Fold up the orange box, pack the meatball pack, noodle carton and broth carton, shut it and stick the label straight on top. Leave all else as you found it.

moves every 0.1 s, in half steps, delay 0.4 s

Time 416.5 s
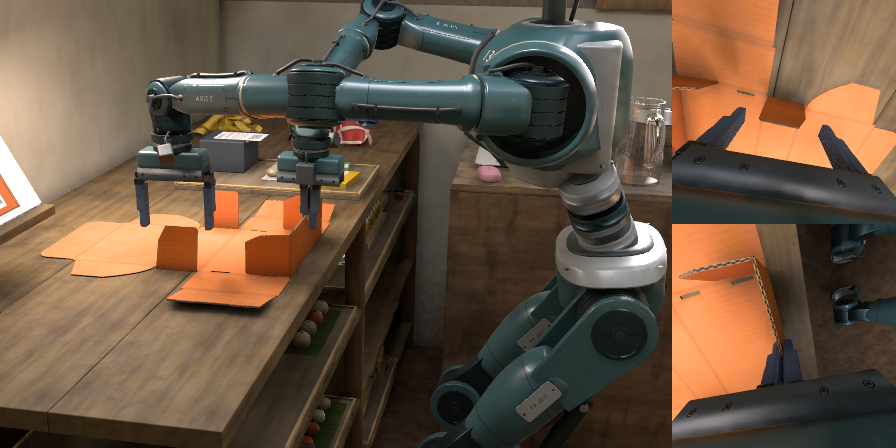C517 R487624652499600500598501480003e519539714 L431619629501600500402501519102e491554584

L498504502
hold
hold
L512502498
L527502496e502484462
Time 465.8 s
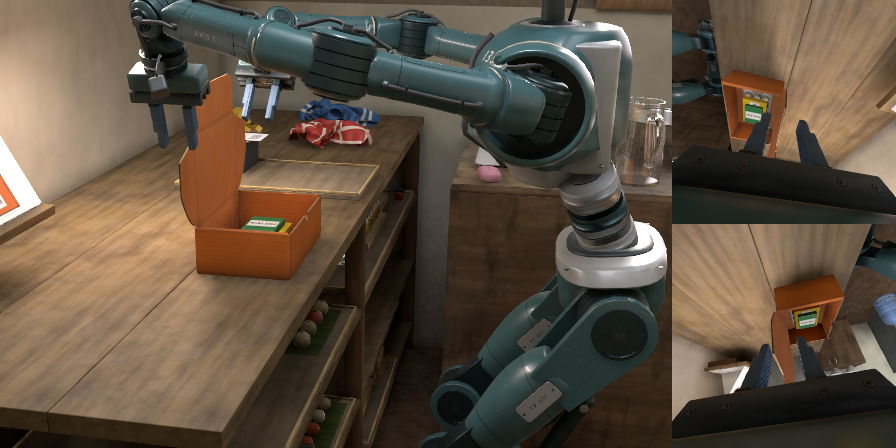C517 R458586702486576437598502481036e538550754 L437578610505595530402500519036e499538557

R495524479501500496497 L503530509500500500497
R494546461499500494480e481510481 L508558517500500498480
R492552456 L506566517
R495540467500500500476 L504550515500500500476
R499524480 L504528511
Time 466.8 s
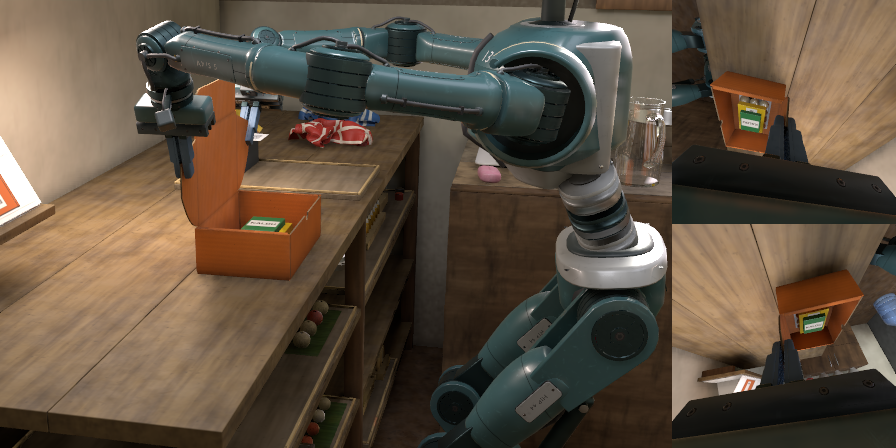C517 R454596693488577437598500481003e533553749 L439591613506595530402500519003e498544556

R524504485500560500500 L524502502500440500500e527486456
R527504482500566498500e548444533 L526502504500434500500e524482463
R525504480500564498500e530432513 L523502508500436498500
R521506479498558498500e517432496 L521502509498440498500
R517506478499552496500 L517502511498444498500
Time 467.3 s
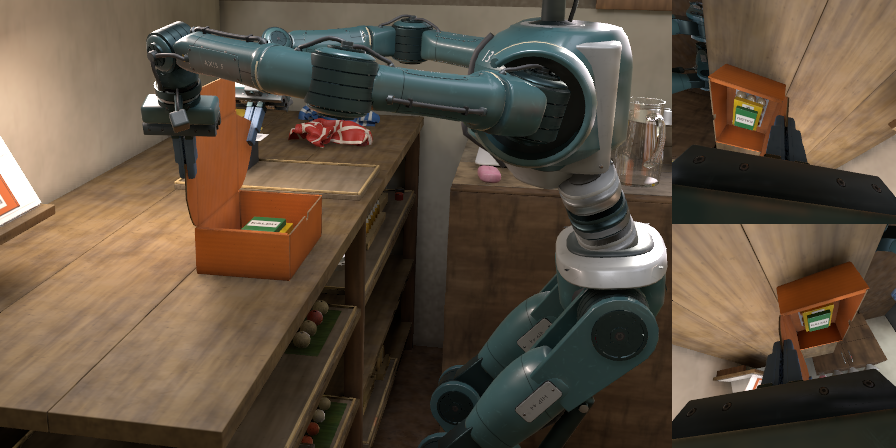C517 R456596693477577440594500465002e538551754 L441591613500595531400499502002e500543551

R517506478499550496500e493450477 L517502511498448500500
R518508476500550498500e485480480 L516502513500446502500
R516510474500552500500e472512482 L516502515501446504500
R514510474500552502500e461530476 L516502517501446504500
R512514472497560504500e447540462 L517504519503438507500
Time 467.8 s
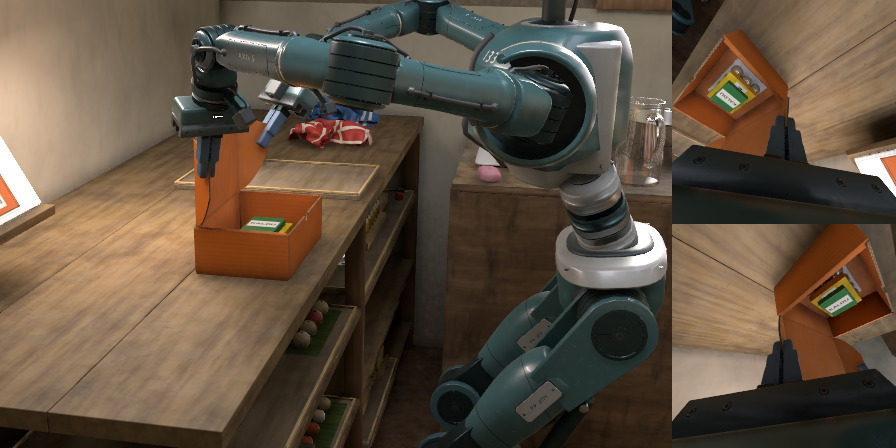C517 R461595689448576461560501420002e546535757 L447591615484595527414500449002e506539544

R513516466497570510500e433530437 L523506524506428511500
R515520466495568517500 L525510522511430518500
R515524470494556525500 L524514518513442524500
R517530480497536534500 L525520508513462534500
R522538489502516541500e468540457 L531528499512482542500
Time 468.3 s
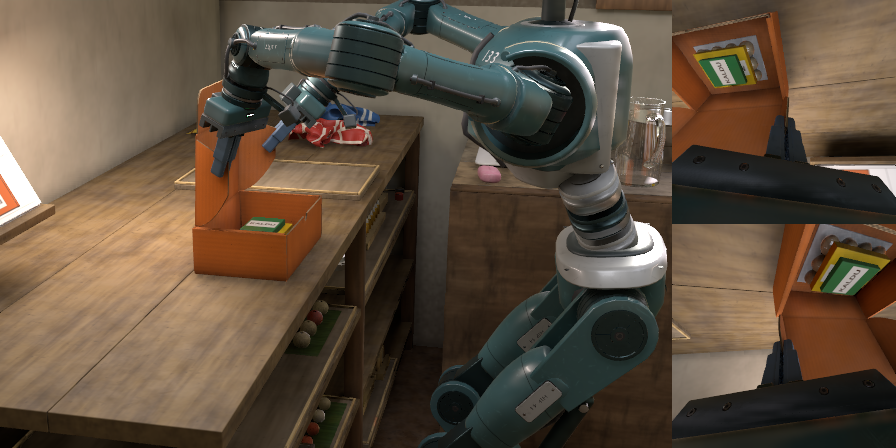C517 R465596682432573492514502401002e538537750 L452591619468593517450499413002e507534545

R523542497505504545500e475544462 L531536493509494546500
R522544499507502546500e476554460 L527538494507498546500
R518542501506502539500e478554456 L521536497508498542500
R514538500503502533500 L516532498507500535520
R508528501501502520500 L510520500505500523500
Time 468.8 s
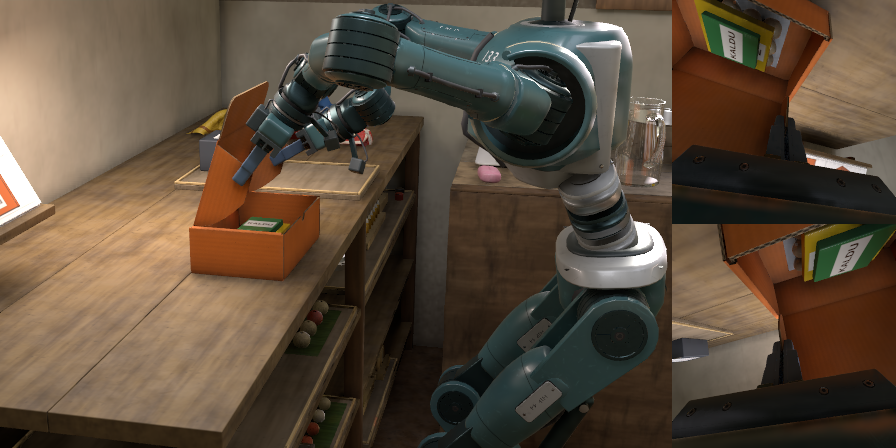C517 R470600676416549523472497404002e524545732 L460597622438578509490504401002e506534546

hold
hold
L500500502
L512494500499500494500
L533482495498500488500e509474491
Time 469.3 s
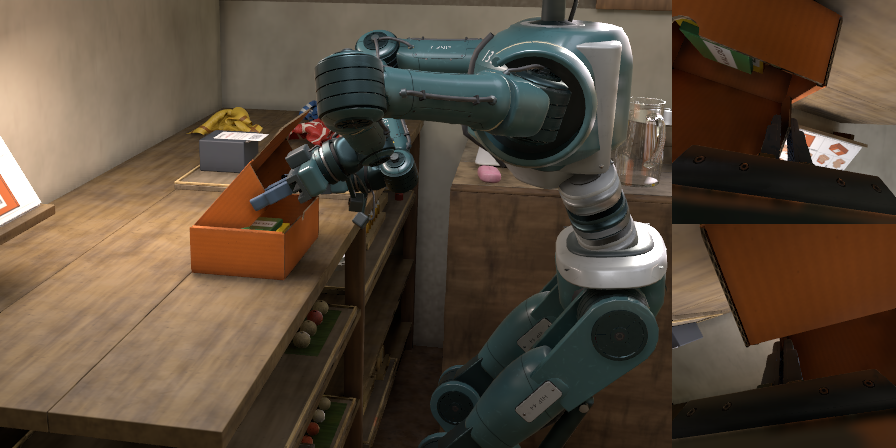C517 R474608675404513525474494404002e519557722 L466605621414550513489507401015e502545547

R503508507503496494500 L536466477489508478500
R504508513511486494500 L524456451478522470500
R504508513511486494500 L506454446472536470500
R503508509505494495500 L490456458472548473500
L476458470469554477500
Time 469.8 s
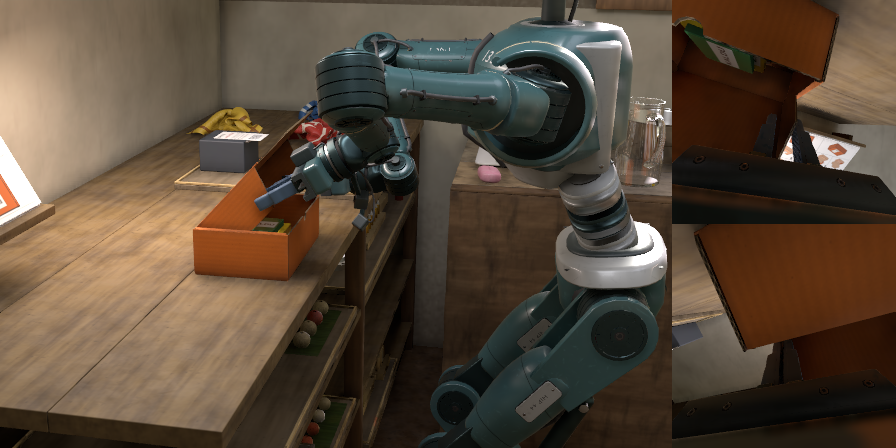C517 R474608675404513525474493404002e518557722 L469603621417553513489507401022e503543546

L473458476469558477500
Re504510511 L475458480467558477500e516492490
L473456490465562477540e494470515
L472456510461570474540e465452547
L471452530459576474540e442444578
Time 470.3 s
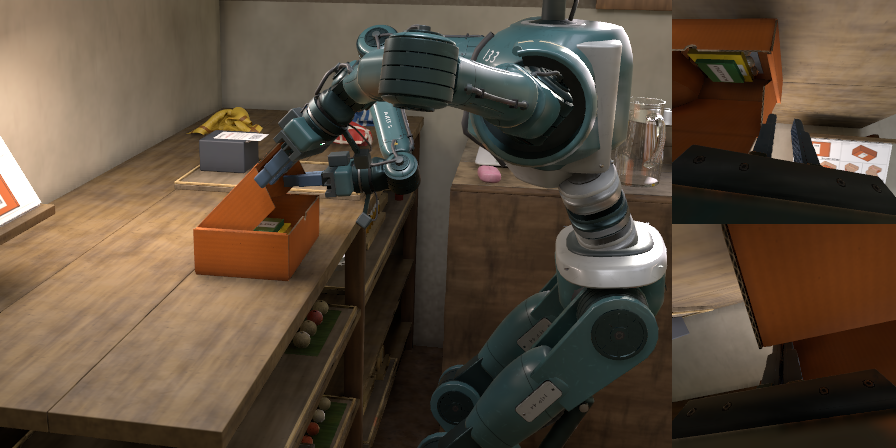C517 R474609676402512517483501402002e519554724 L470591610438575523456491411022e523536527

L474456549460578472540e430448603
L475456557460576472538
L479460561459576474500
L489472571465566477500
L508490592478540487500e462484616
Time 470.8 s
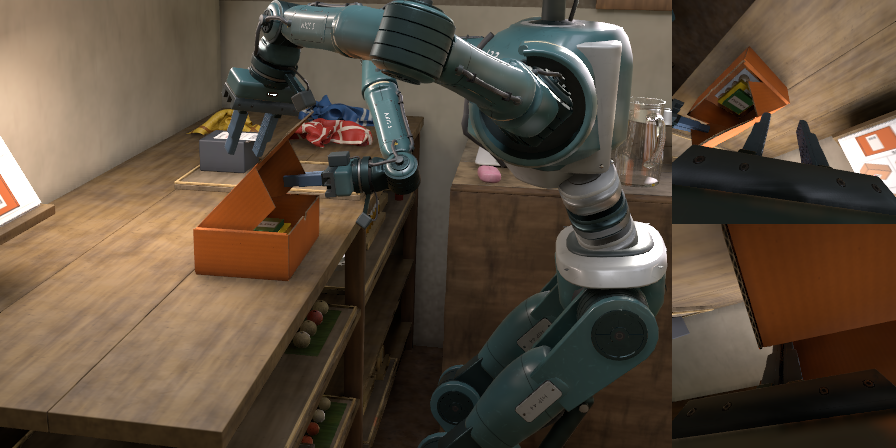C517 R474609676402512517483501402002e520555725 L462579610471593523412483456042e519527535

L527504605491516495500e480486592
L537514605498504500500e489490573
L542524585e492498551
L544538541e499502510
L542552504e499508480
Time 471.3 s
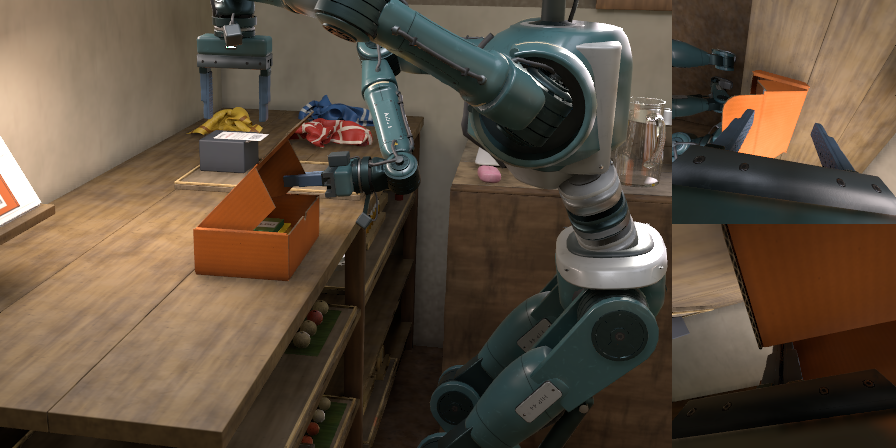C517 R474609676402512517483501402002e520555725 L458571628500600501401500517080e503519568

L532560491e498512475
L519564495e492518487
L502564498e491520493
L490556500501500504497
L482546501502500510500
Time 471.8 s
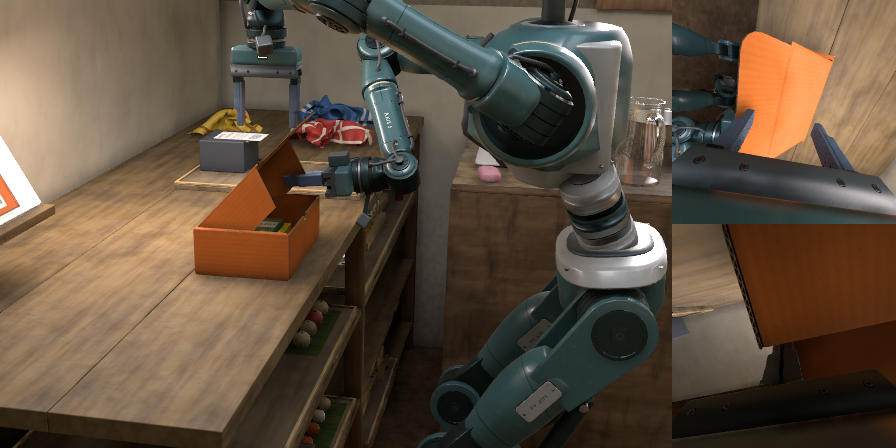C517 R474609676402512517483501402002e520555725 L470578645500600500402500519080e501518577

L479536503504500517482
L482528501503500519500
R502504500 L482520501503500521473
L477514503504500525500
L475510502505498523500
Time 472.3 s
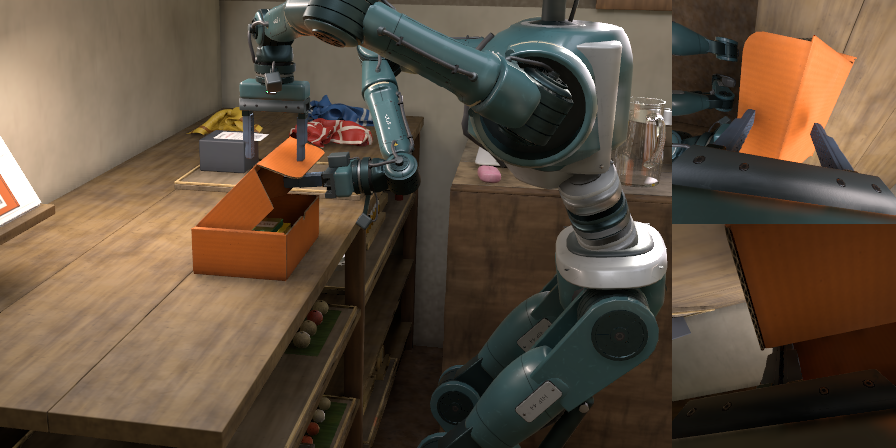C517 R474609676402512518482501402002e520556725 L472592644499600500402499519078e499522576

L484508502504498513500
hold
L494502499500500502500
L494502499
R500500500500500500500
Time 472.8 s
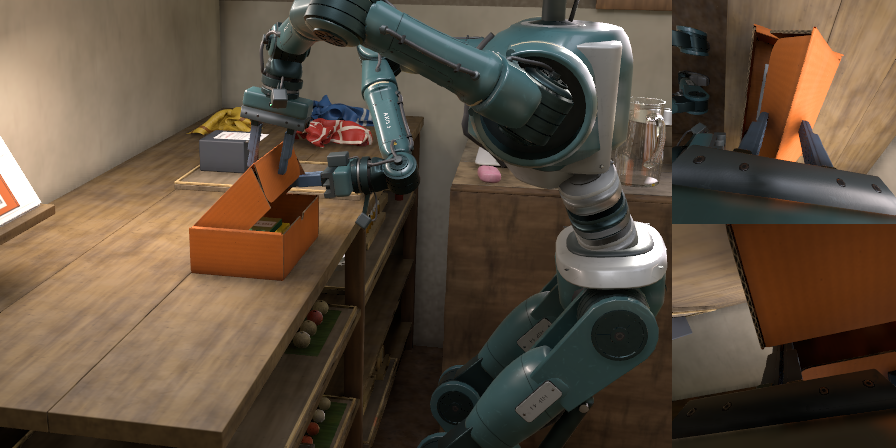C517 R474609676403512519481501402002e520556725 L468596645481598504404481519043e500522574

hold
hold
hold
R500500500498500500520
hold
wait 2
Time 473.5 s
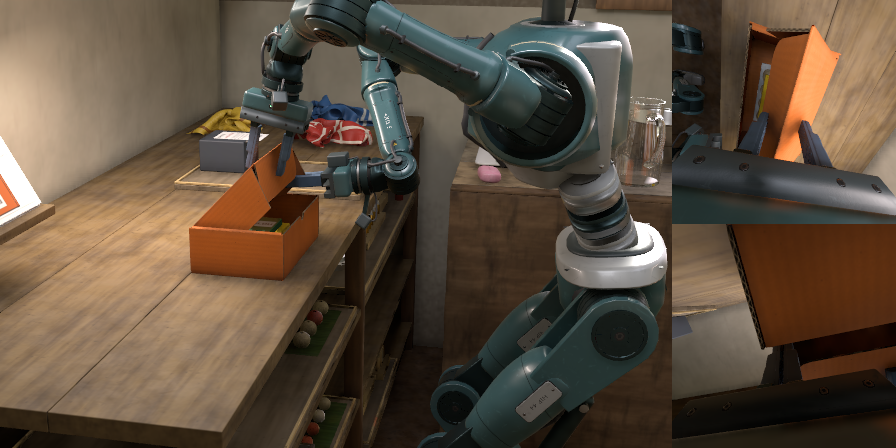C517 R474609676403512519481502402002e520556725 L468597645480598504404479519043e500522574

R504500499500498500500
R527498496498498498500
R550494493
R559490497e497504495
R553488512500500498514e503494505 L496504499500500502500
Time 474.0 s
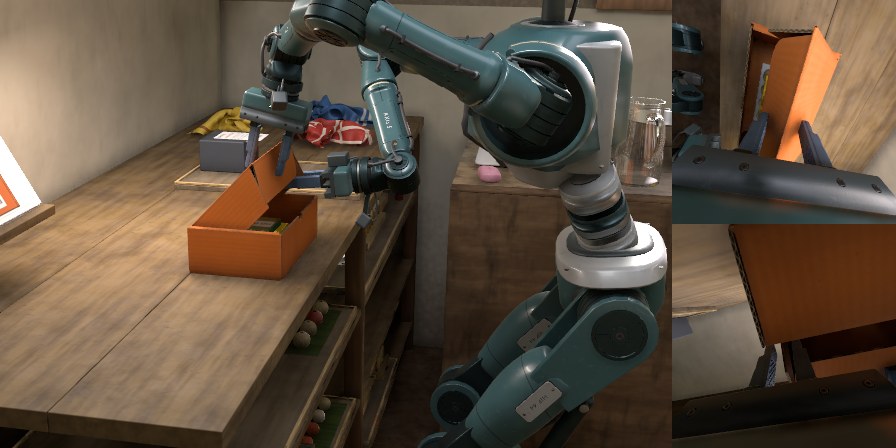C517 R474609676403513519481501402022e520556725 L467597645479598504404479519043e500522574

R531488547499500492500e521480550 L498508498501498508500
R512490579498500484500e549474604 L503514496502498514500
R496492580509496481500e565480617 L507520497503500521500
R488492563521492483500e564486597 L511524496504500527500
R485496544533486485500e553488565 L511526496506500529500
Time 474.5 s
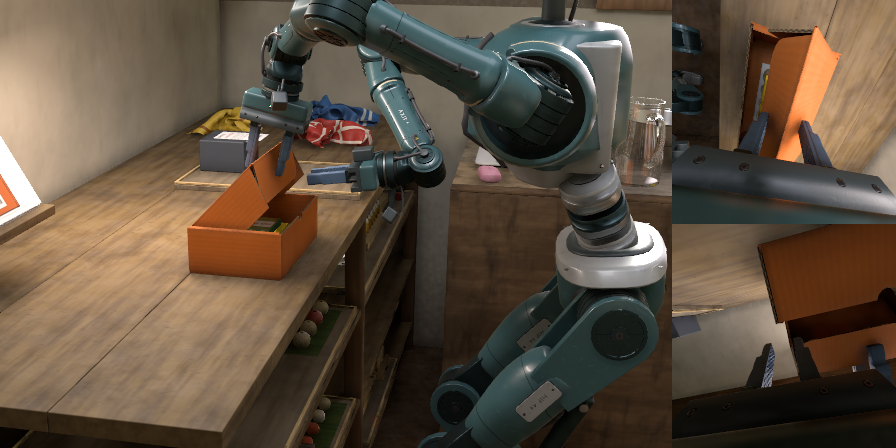C517 R487607677403515518482501402033e520556726 L467597645479598504404478519043e500522574

R485498534541484486500e545490551 L510528498506500529500
R483498530545482486500e542494543 L509530497504500527500
R481498530546482487500e541496539 L509528497504500525500
R479498531546482487500e541490539 L504524499505498523500
R479500529547482485500e539496534 L504522499504498515503
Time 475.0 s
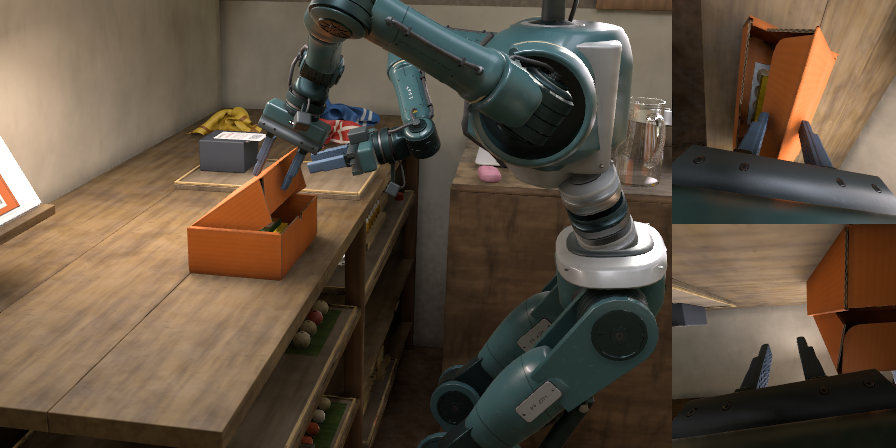C517 R485605695405528515490521403036e534551750 L470602644458590508411457517043e502519573

R479498529545482485500e538498530 L506514499499500492500e499500506
R479498531547482485500e536498528 L507508497492500471505
R479498531546482487500e533502523 L509504495490500456500
R479498531546482487500e528498518 L513504496491500450511
R481498532547482485500e522488513 L517508496492500448500
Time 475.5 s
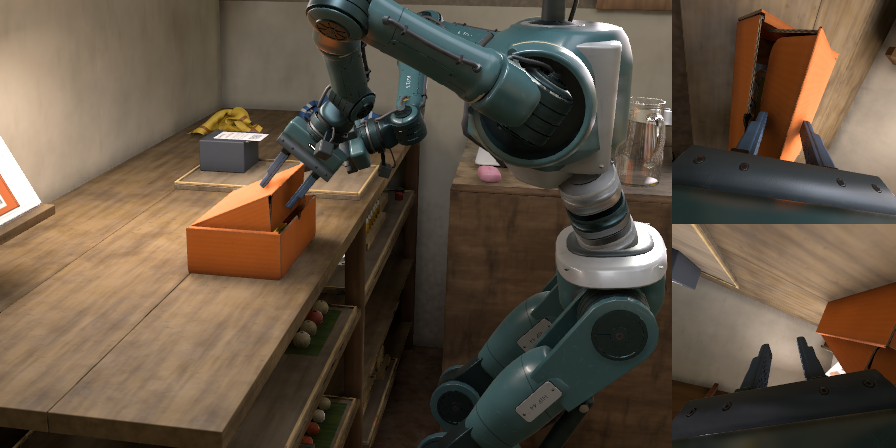C517 R480604703407535513511559420036e545549760 L473608644442581511420441515048e500520577

R481498530545482485500e519488511 L521510497491500450516
R483500532547482485500e519494511 L525518496492500456500
R483500534545482486500e517496509 L523522497495500465511
R484500540541484486500e521488511 L519526497495500477500
R486500552532488487500e532496517 L512526498498500490500
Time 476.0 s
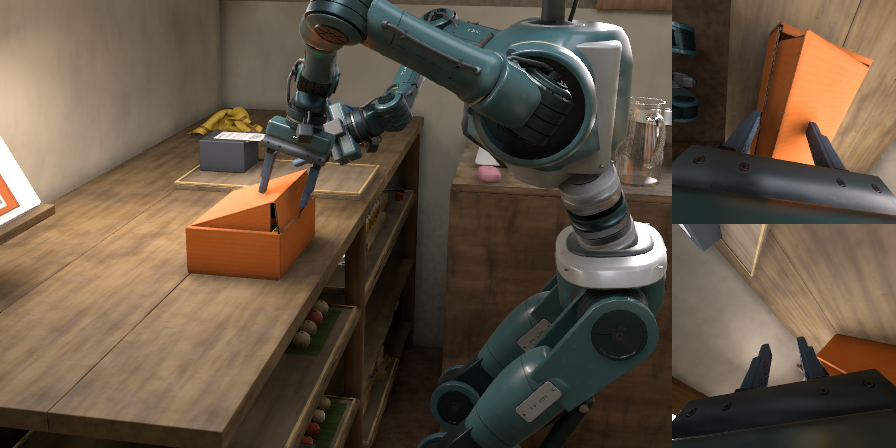C517 R475604711410542514532583454036e553548765 L476609643478597504404478518069e500521575

R491502571518492489500e551506524 L508526499
R494502590503498490500e574516533
R497502599499500492500e576518530 L502490500
R499504599497500491500e569510523 L497464493500502498460
R500502597497500491500e558502515 L472444471500500498460
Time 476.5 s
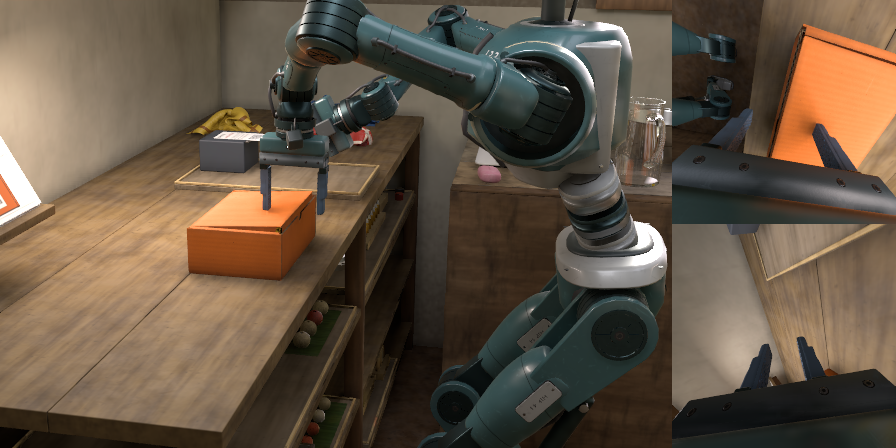C517 R471604723414548517547588490036e559547768 L480614642499600500402499518084e497528576

R501502597499500492500e553510512 L447438450500500498460
R502504595499500492500 L433446437500500500460
R501506597499502492500 L425458436500500500460
R499504599499502492500e526506504 L417474435498500500460
R499504599498500490500 L412486438498500500462
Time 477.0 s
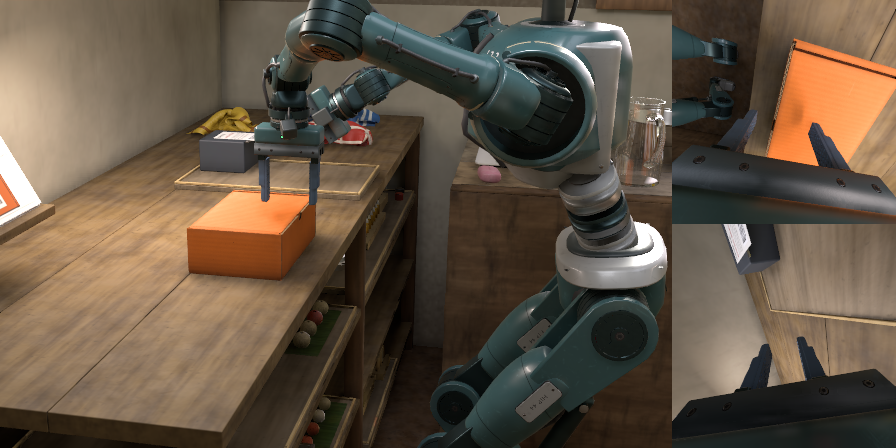C517 R471605749418556516555583489036e577549774 L477607639500600500402500519068e498527573

R501504599498500490500 L416490443
R498504597499500492500e500504500 L429492451e496512499
R491512590499500492500 L458496469e498504502
R482520578499500494500 Le500500502
R472526548501500496500
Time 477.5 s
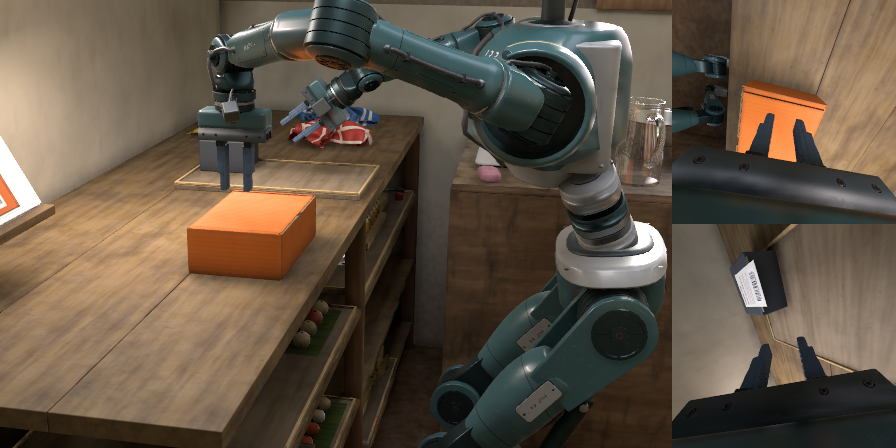C517 R471606775424563515561578487036e585551776 L455599622500600500402500519023e500528563

R470530522
R479518505
hold
hold
hold
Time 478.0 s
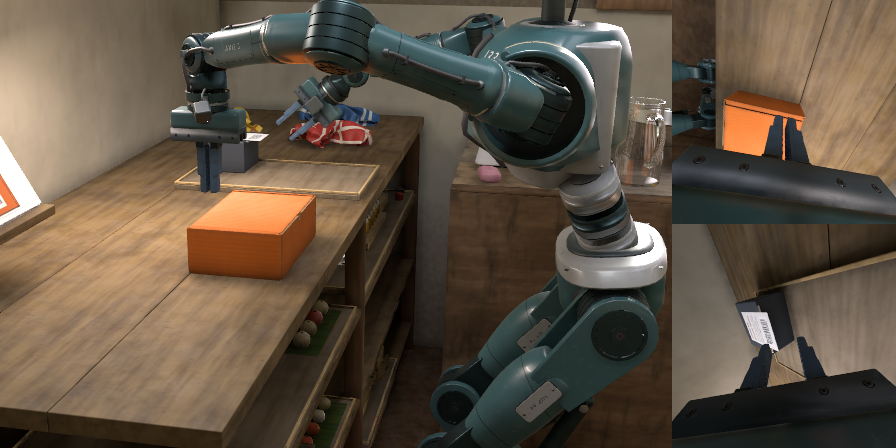C517 R467611794427567514566574487036e580552775 L448598617500600500402500519005e499530563

R469510507
R439518515
R435516513
R450508511500502500492
R467500507
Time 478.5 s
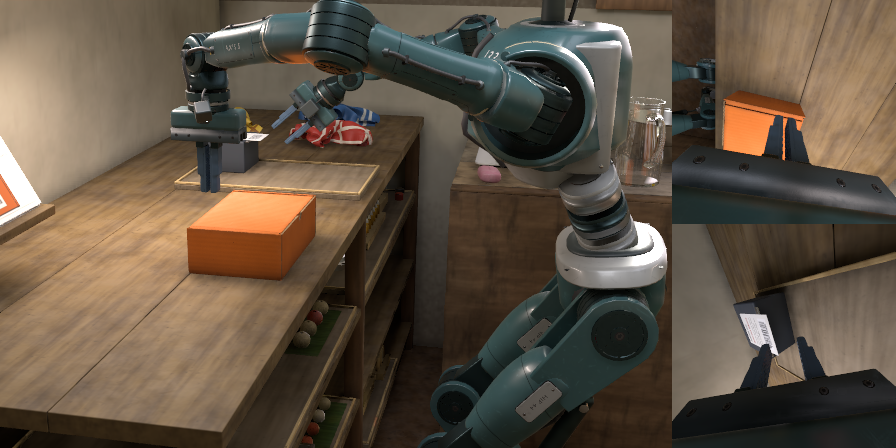C517 R465612794427567515566574487036e576552774 L448598617500600500402500519005e499530563

R479500505500500500482
R490498502
R493492503502500502480
R494490501
R500494500
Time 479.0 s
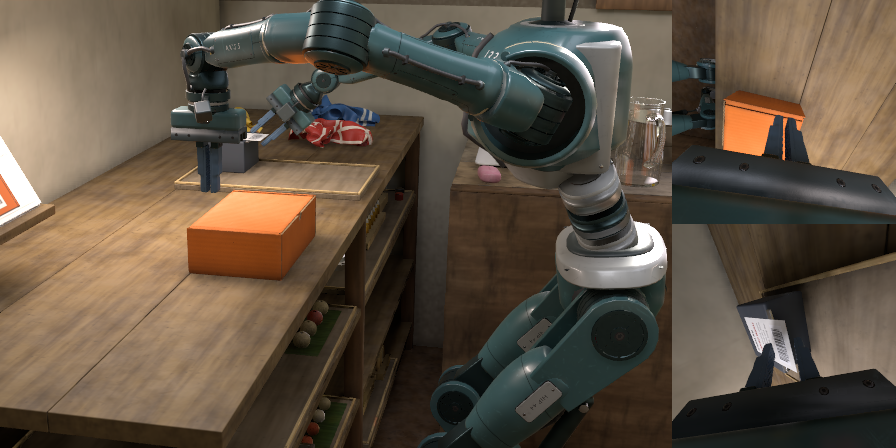C517 R452615797427567515566574486024e562556770 L448598617500600500402500519005e499530563

R507504497
R506502499
hold
hold
hold
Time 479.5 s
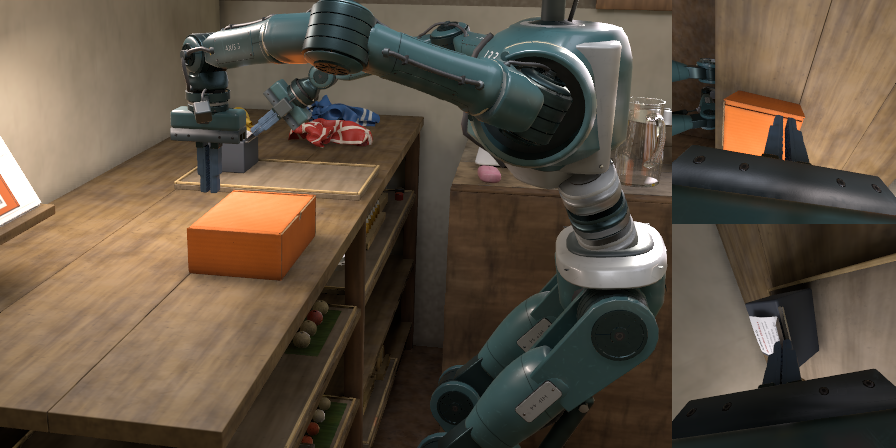C517 R450612797426566515564575487000e560556769 L448598617500600500402500519005e499530563

R504488499
R508470499
R512448498e519470507
R516436488
R519426456499500504500
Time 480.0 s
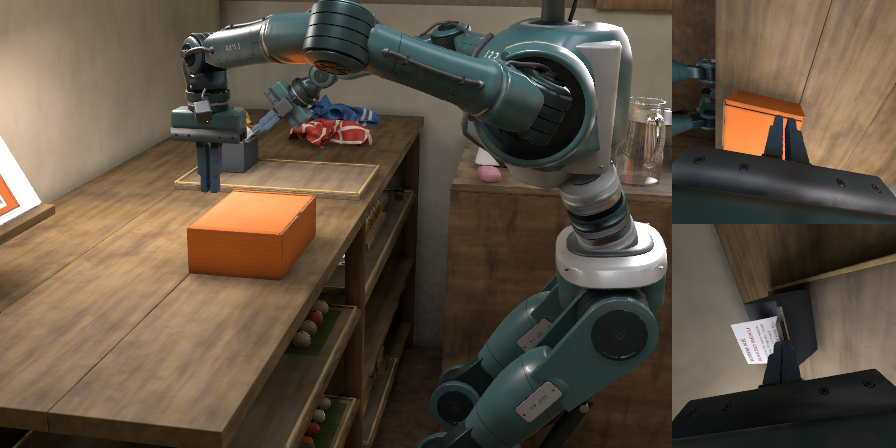C517 R451612797427567515565575487000e561555769 L448598617500600500402500519005e499530563

R521428416501500508500
R523452388502500510500
R525478372502498512500
R526496368502498514500
R526502366502500514500
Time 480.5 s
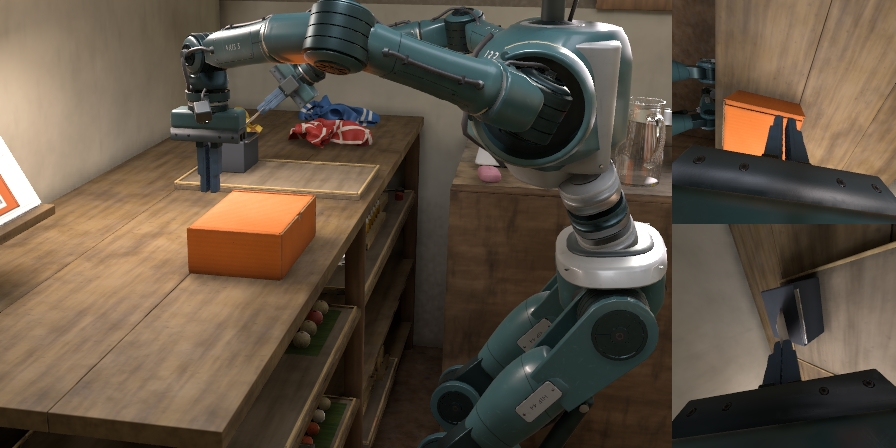C517 R455597791426565515564576487000e567548771 L448598617500600500402500519005e499530563

R524504366502500512500e490506499
R524504366502500512500e475502494
R526504370500500512500e463500490
R526504368500500512500
R524504368502498512500
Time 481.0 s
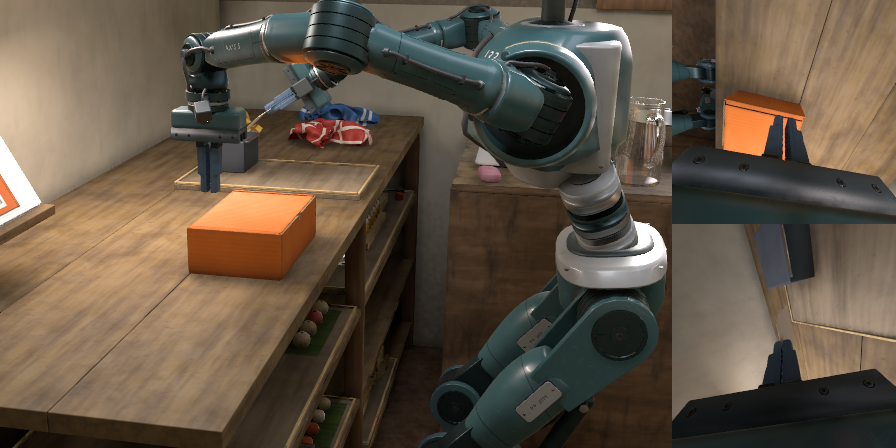C517 R461592757419555517554583489000e576547774 L448598617500600500402500519005e499530563

R524506368502498510500
R522506368502500512500
R520508369502500514500e391508433
R516512367504500517500
R514512369504500517500
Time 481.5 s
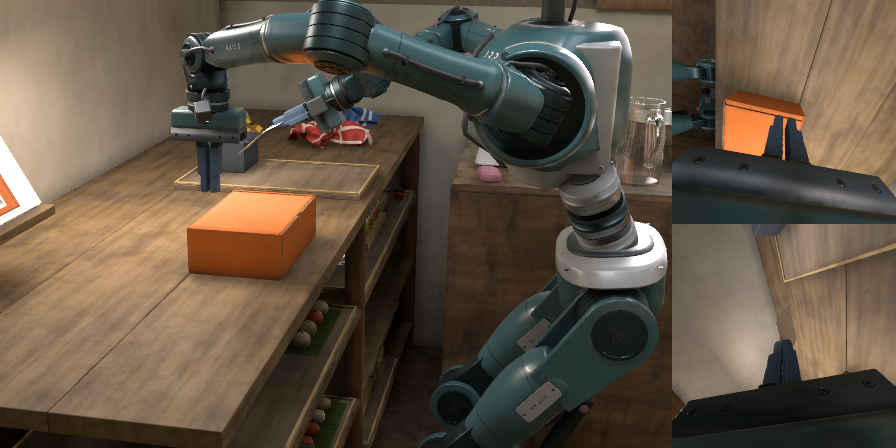C517 R468593722413545517545589491000e564548770 L448598617500600500402500519005e499530563

R511514370503500519500e398538385
R510514370503500519500e410540371 Le500502498
R510514370505500519500e426542363
R511512374504500517500e446544364
R509512390504500515500e463534381
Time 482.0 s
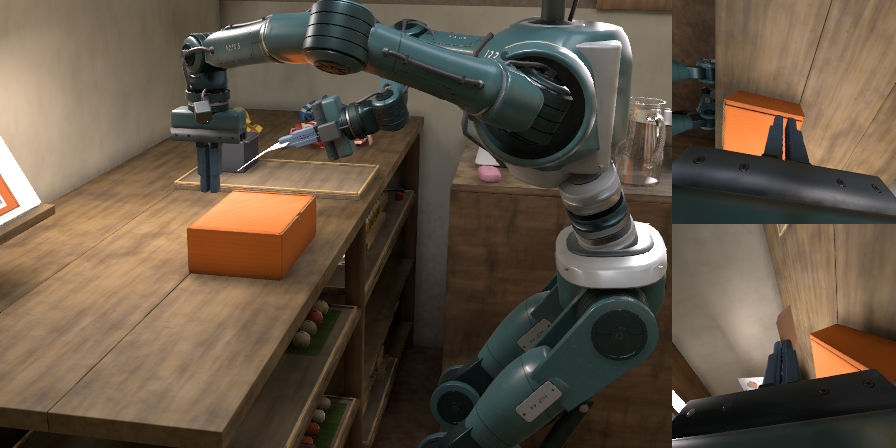C517 R472595687407532518531595494000e535553751 L448598617500600500402500519005e499530563

R507508414502500512500
R505506452
hold
hold
R500502500500498500500
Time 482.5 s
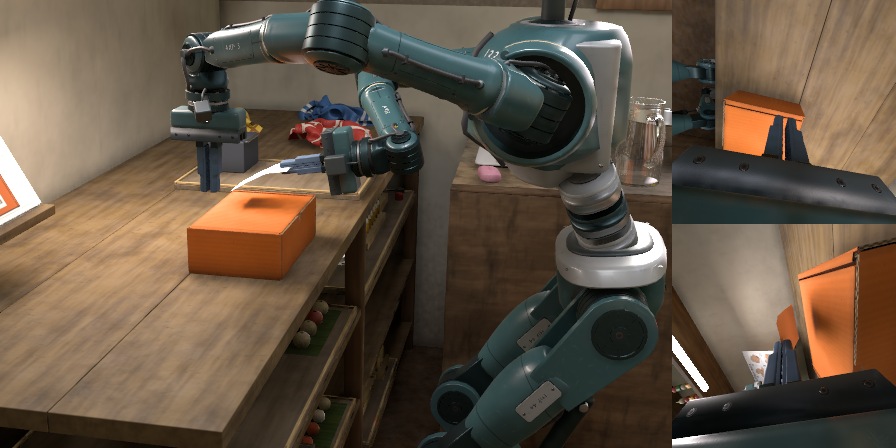C517 R474598655403516520516599497000e517563717 L448598617500600500402500519005e499530563

hold
R498504502 L501502506
R487526506499500496500 L506508541
R479550507499498492500 L510514580e483502558
R487556506498498488500 L515518601e483502572
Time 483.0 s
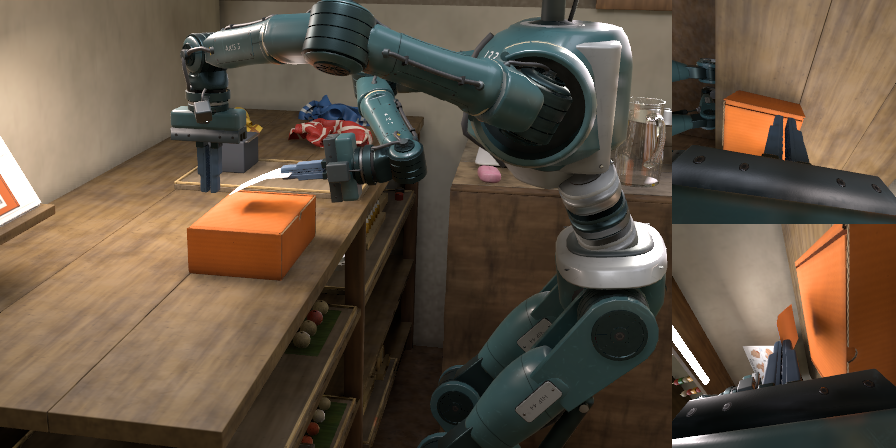C517 R475599651403514519514599497000e516565711 L448598617500600500402500519005e499530563

R502546502496500483500 L515518601e484506579
R508536499496500483500 L515518601e488512577
R506526499498500486500 L515522599502502500500e490516579
L513534585e494520570
R500504498 L511544564
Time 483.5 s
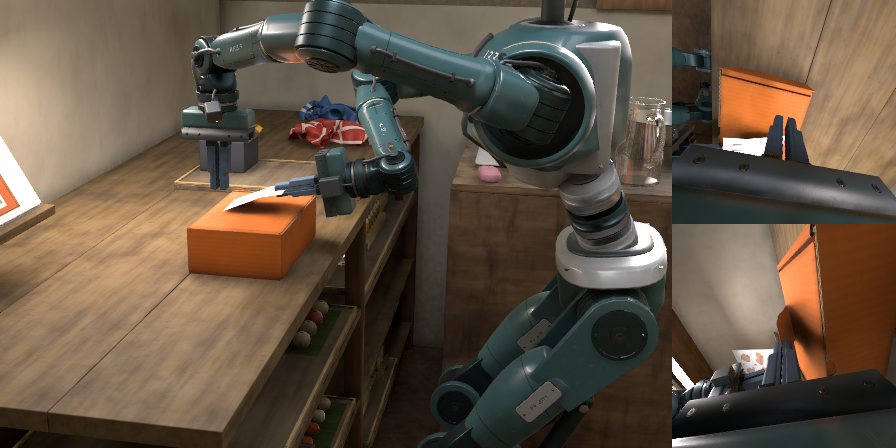C517 R472608652404521518521598496000e517569712 L450601633500600499402500519005e496531574

L505548535
L500546512
L500536500
L500524500
L500514498
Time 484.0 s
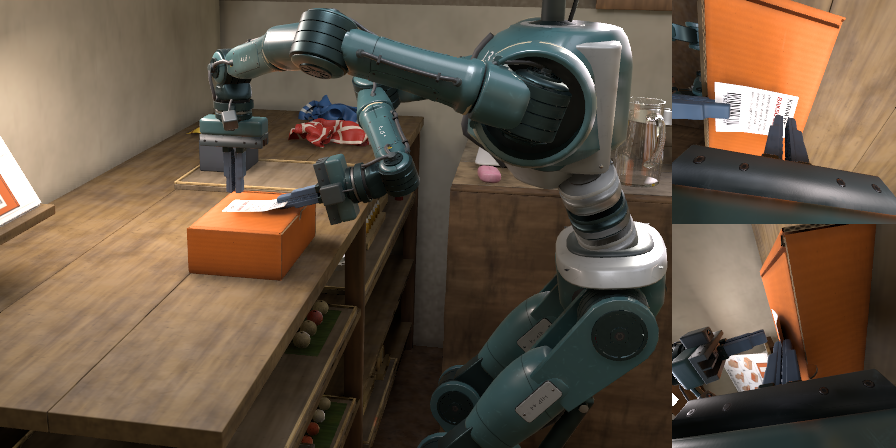C517 R473613652406529518529596495000e518571713 L454610655500600500402500520005e494536593

R500500500498500500514 L500516498
R500498500 L500516498
R500496500
R502496498
R504498499 L500514498498500498523
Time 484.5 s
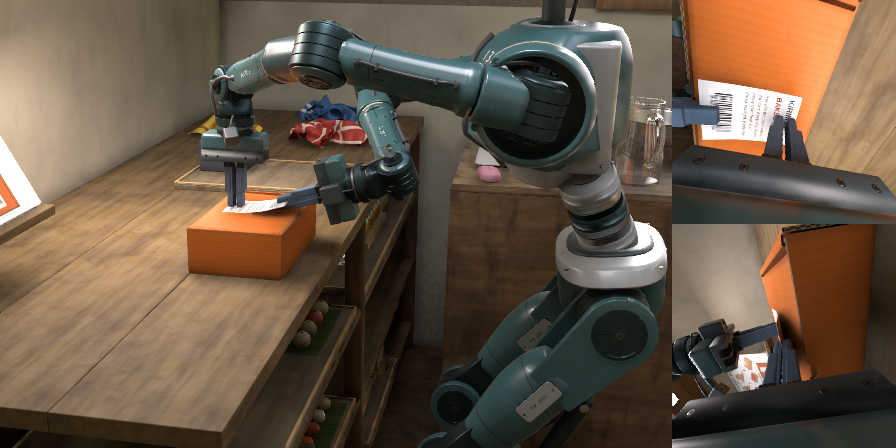C517 R473613652406529518528596495001e518571713 L454615656499600500402499520005e493540595

R527498496 L500502498
R551492496501500496540 L502490498
R560470521499500482540e502482525 L515478496
R553448552495502467540 L533470493e508464477
R532442580492502460535 L556482488e509460467
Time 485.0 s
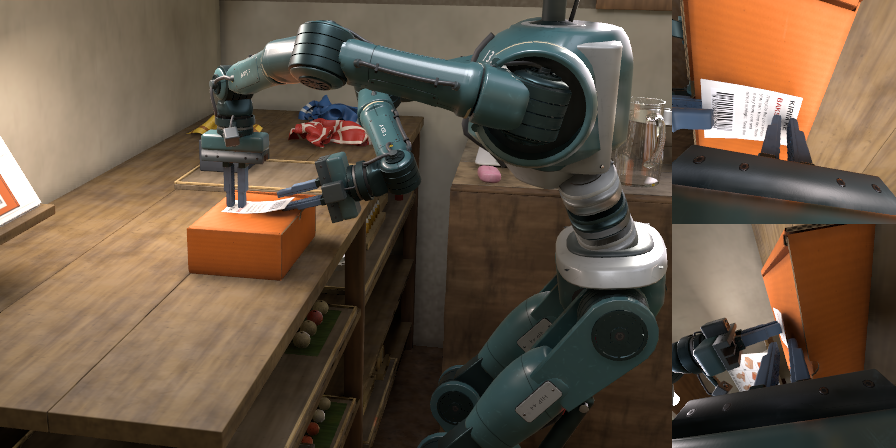C517 R474612652406529518528596494014e518571713 L454615656500600500402500520015e493540595

R512448593492502458500 L569498486
R500452597494502461500 L550516489501500496500
R497456599494500463500 L525528496499500494500
R498460605493500467500 L508532499499500494500
R498466605493500469500 L502526500
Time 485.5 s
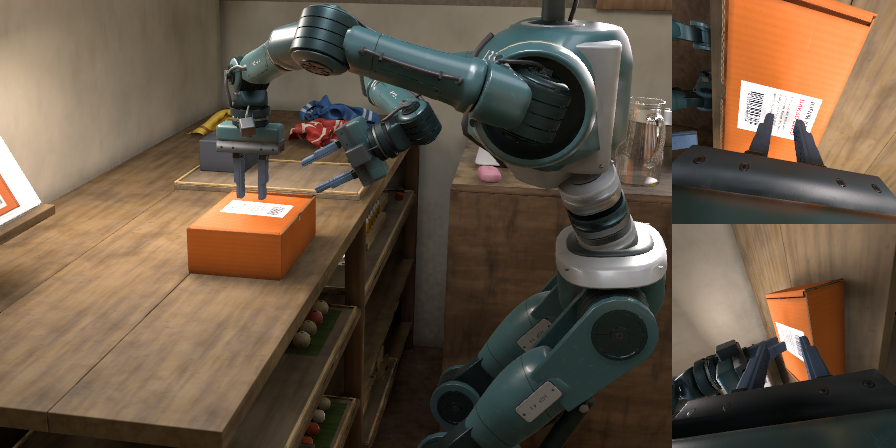C517 R487602663416552516551586490047e520566725 L463611654500600500402500520028e494534590

R497470599494500473500 L500516500
R495478584495500477500 L500518500
R496488552498500486500 L500518500500500502500
L500518500501500506500
L500518500502500510500
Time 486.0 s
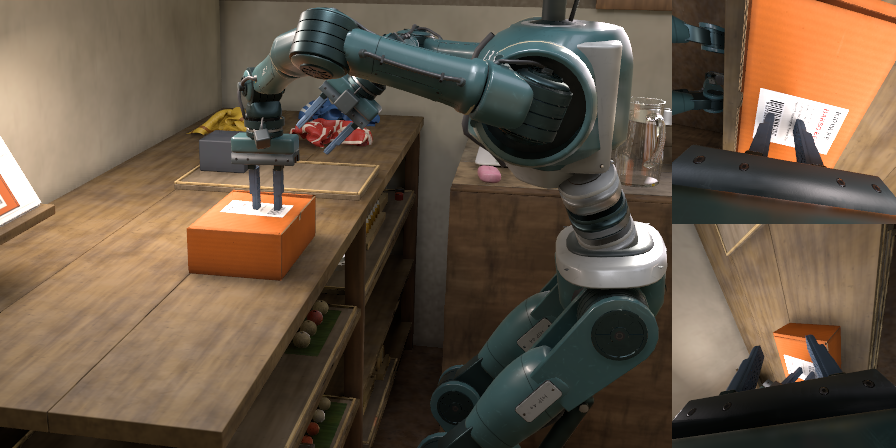C517 R487591690437577512575564485060e538557754 L468616653502600500402502519028e493535588

L500518500502500512500e504488499
hold
R498500502
hold
hold
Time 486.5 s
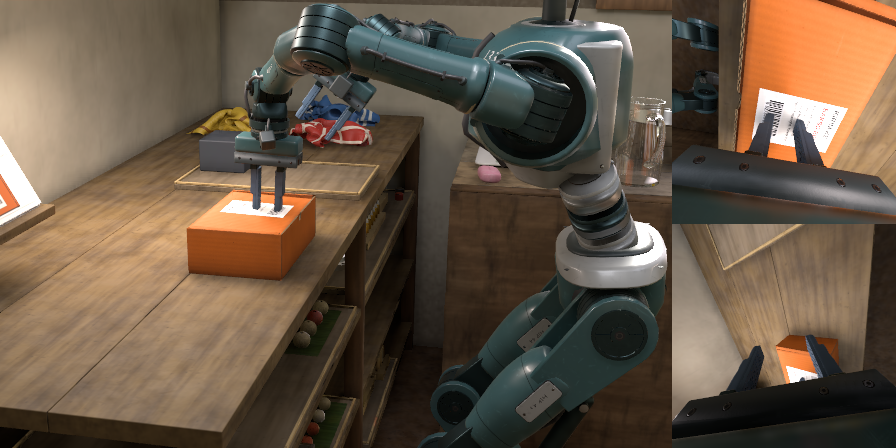C517 R486588699444582511580557484060e547555761 L468616653495600501402495519029e494534587

hold
hold
R496502501
R494504501
hold
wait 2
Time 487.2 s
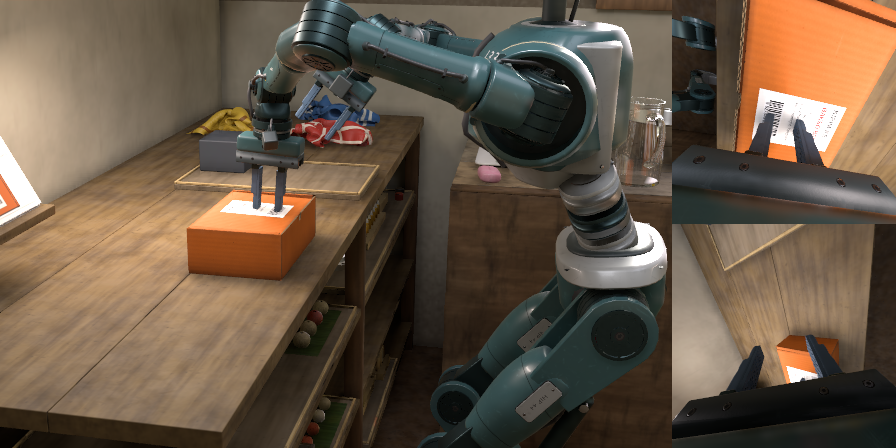C517 R486588699444582511580558484060e547555761 L468616653494600501402494519028e495532587

L500500500
L501480496498502498532
L497446481499500492500
L494422461500500490500e512470463
L490432432499500494500e517468440
L487452409e520476422
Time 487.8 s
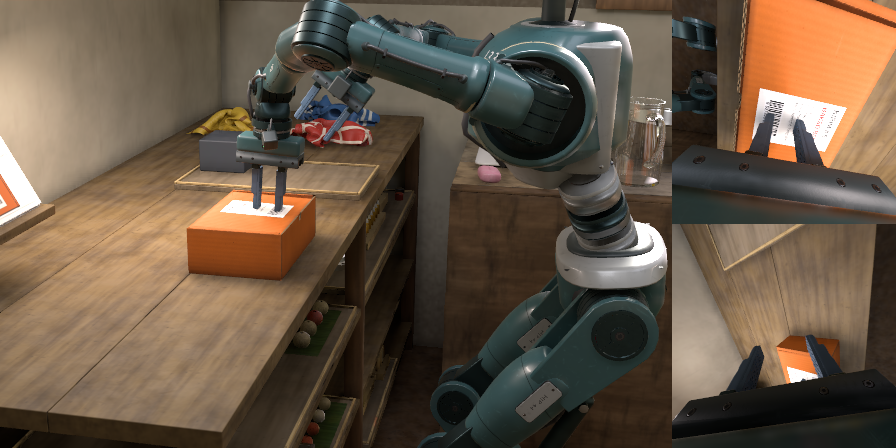C517 R486589699444582511580557484060e546555761 L468615652494600501402494519028e495532587

L485466397e523486413
L486468395e527492413
L487468397e530496420
L485468397e534498424
L486470403e532500434
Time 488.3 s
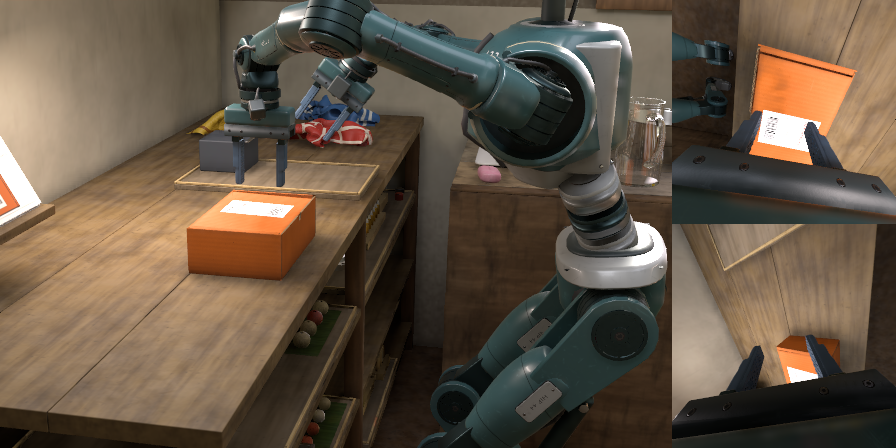C517 R486589699444582511580557484060e546555761 L466600636499600500402499520060e498526574

L490476418
L493486450
L496496483
hold
hold
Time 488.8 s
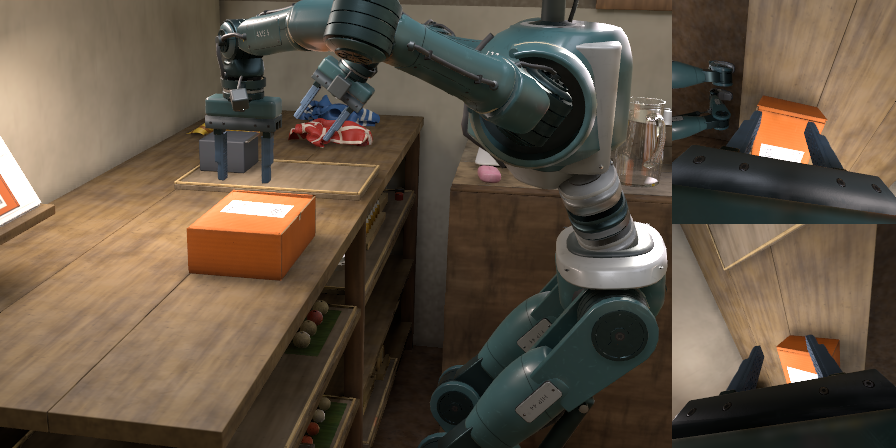C517 R486589699444582511580557484060e546555761 L462592610499600501402499520060e506525552

hold
hold
hold
hold
hold
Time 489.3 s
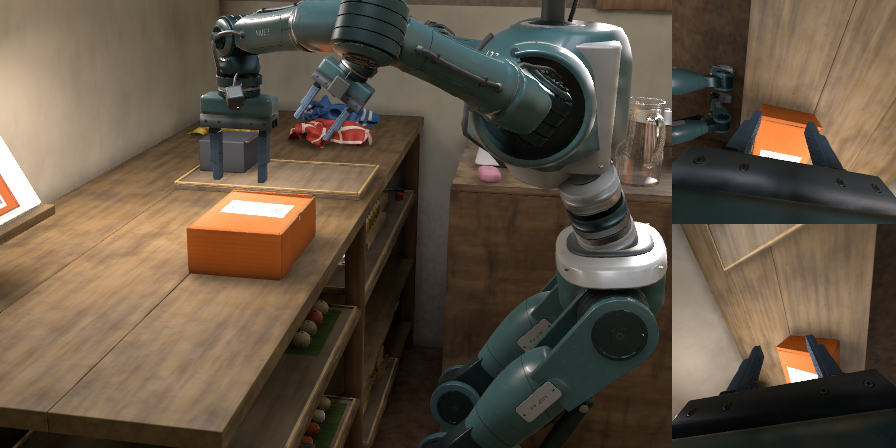C517 R486589699444582511580557484060e546555761 L461590606499600500402499520060e509525548

hold
hold
hold
hold
hold
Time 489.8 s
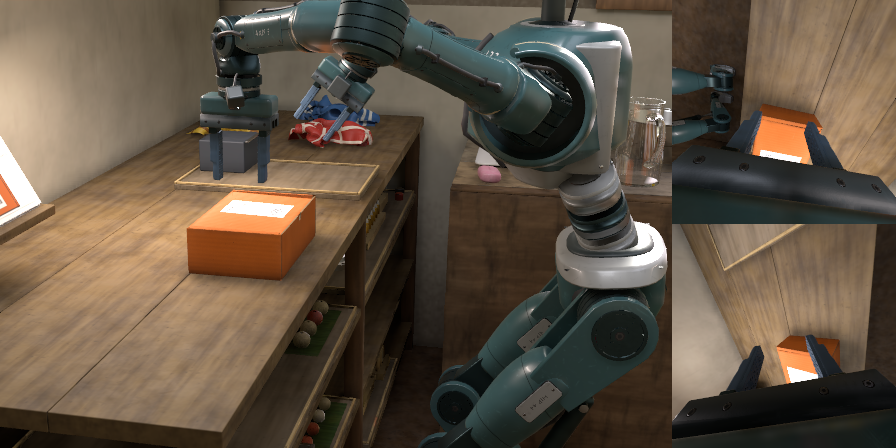C517 R486589699444582511580557484060e546555761 L461591606499600500402499520060e509525548

done
